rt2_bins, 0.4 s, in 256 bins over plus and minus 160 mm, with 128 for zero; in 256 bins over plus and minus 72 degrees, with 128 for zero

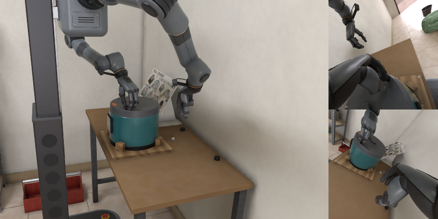R 412 -248 268, 1 0 -100, 17 98 0, 42, tips 16 18 124, 26 76 125, 6 76 125, -13 40 66. L 237 -12 233, 0 0 -100, -47 88 0, 18, tips 16 -31 123, 25 -68 125, 6 -64 124, -13 -41 62. Base. Camera -116 -1300 682, 36 87 -33, 93 -37 5

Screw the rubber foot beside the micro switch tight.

0 128 128 128 128 128 128 144 128 128 128 128 128 128 128 128 128 128 128 128 128 127 128 128 128 77 245 128 129 128 128 127 128 128 127 129 128 128 125 128 128 128
